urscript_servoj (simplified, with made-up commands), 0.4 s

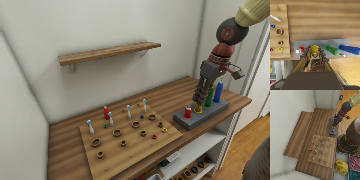R joints 1 -18 36 123 -4 27 13, 423 -15 107, 20 -4 -98, -18 -98 0, 24. Torso joints 181. Base. Camera 220 510 432, 70 -54 -47, -64 -76 -7
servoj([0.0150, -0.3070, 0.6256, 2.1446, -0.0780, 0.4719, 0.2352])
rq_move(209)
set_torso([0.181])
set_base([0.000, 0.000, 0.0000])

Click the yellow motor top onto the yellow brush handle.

servoj([0.0150, -0.3007, 0.6342, 2.1448, -0.0792, 0.4574, 0.2371])
rq_move(255)
